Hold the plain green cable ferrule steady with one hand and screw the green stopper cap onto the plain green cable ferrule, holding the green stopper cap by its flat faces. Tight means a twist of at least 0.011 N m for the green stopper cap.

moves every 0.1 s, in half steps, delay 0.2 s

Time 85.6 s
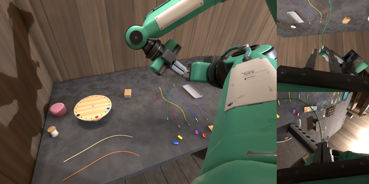C539 R538566354581555480557435551002e576492368 L536562350485553583401492488029e499521224

L503498497518438404500
L504498499518438402500
L502496499518438404500
L501496497518438404500
L501498497518438404500
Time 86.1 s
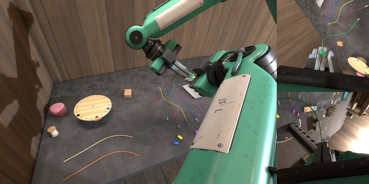C539 R538566354581555479557435551002e576492368 L536562350485553583451569447029e495546227

L503498497518438404500e521582518
L501498497518438404500e515546512
L503498497518438402500e506516504
L501498497518438402500e500500500
L501498497518438402500e500498500
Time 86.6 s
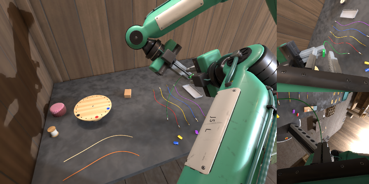C539 R538566354581555479557435551002e576492368 L536562350485553583549577460029e499567232

L501498497518438404500e500500500
L501498497518438404500e501498502
L503498497518438402500e501498502
L503496497518438402500e500500500
L501498497518440404500e500500500
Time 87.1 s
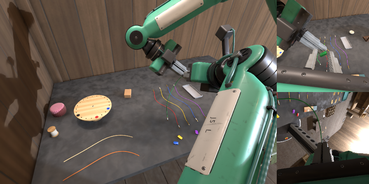C539 R538566354581555480557435551002e576492368 L536562350485553583599509513029e500567232

L501498497518440402500e500500500
L501498497518440404500e500500500
L503498497518438402500e503504503
L503498497518438402500e503506503
L501498497518438402500e508522505
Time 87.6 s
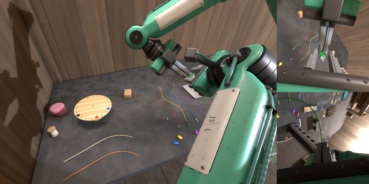C539 R538566354581555479557435551002e576492368 L536562350485553583550431553029e499567232

L501498497516442409500
L501498497511462443500
hold
L501496497501498497500
L501498497500500500471
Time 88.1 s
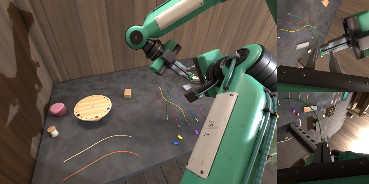C539 R538566354581555480557435551002e576492368 L536562350485553583462419545029e503575234

L501498497
hold
hold
L501496497500504506500
L501496497495526538500e481460490
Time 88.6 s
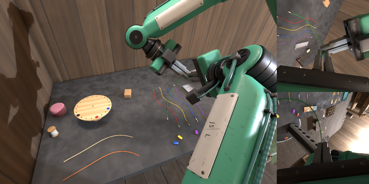C539 R538566354581555479557435551002e576492368 L536562350485553583460420544005e503575234

L501496497487548575500
L501496497484560595500e466402476
L503498497484562597500
Re498502501 L503498497484562597500e482400481
L501498497482562598500
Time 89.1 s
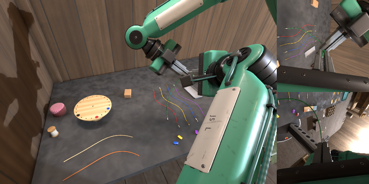C539 R537566354581555479557435551002e576492368 L536562350485553583511417555005e498563231

L501496497482560598500
L501498497482560598500e507402489
L501498497482562598500
L501498497482562596500e520402491
L501498497482560598500
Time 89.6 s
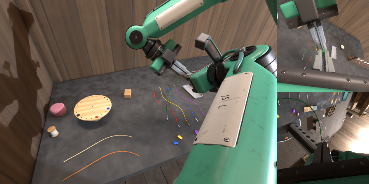C539 R537566354581555479557435551002e576492368 L536562350485553583591474533005e496537226

L501498497484560597500e535404496
L501498497482562598500
L499498496482560598500
L499498498482560598500e559412504
L499498498482560598500
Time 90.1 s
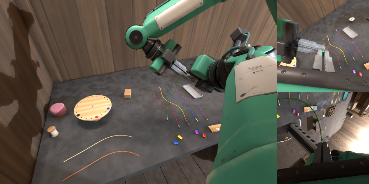C539 R537566354581555479557435551002e576491368 L536561350486553583580556478005e503512224

L499498498484560597500e551442505
L499498496484562597500e525476504
L497498497482560598500e503500503
L497498497482560598500e499504504
L499498498484560597500e492510503
